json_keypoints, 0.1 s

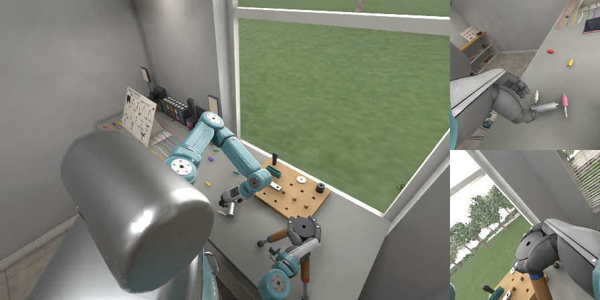R 421 228 233, 9 99 -9, 100 -9 -2, 36, tips 15 21 123, 24 75 125, 6 68 124. L 198 399 107, 2 25 -97, 99 15 6, 40, tips 15 -19 125, 24 -74 126, 6 -74 126. Base. Camera 215 -142 863, -4 76 -65, 100 0 -6
{"right": {"points": [411.0, 109.2, 243.4, 393.5, 230.7, 233.3, 449.0, 225.8, 232.2], "thumb": [15.3, 20.9, 123.2], "index": [23.8, 75.3, 124.7], "middle": [6.2, 67.9, 124.2]}, "left": {"points": [195.4, 368.6, 223.2, 227.8, 403.4, 109.0, 168.7, 394.7, 105.3], "thumb": [15.1, -19.4, 124.7], "index": [23.8, -74.3, 125.7], "middle": [6.0, -74.3, 125.8]}, "base": [0.0, 0.0, 0.000]}

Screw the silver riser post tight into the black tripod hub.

{"right": {"points": [411.1, 109.2, 243.2, 401.2, 230.0, 232.5, 441.3, 226.5, 232.1], "thumb": [14.5, 39.9, 119.5], "index": [22.8, 63.4, 123.2], "middle": [5.7, 58.8, 120.2]}, "left": {"points": [185.9, 375.4, 191.3, 219.7, 405.7, 76.2, 159.8, 409.6, 75.3], "thumb": [15.1, -19.5, 124.7], "middle": [6.1, -74.8, 125.8]}, "base": [-0.2, 0.2, 0.000]}
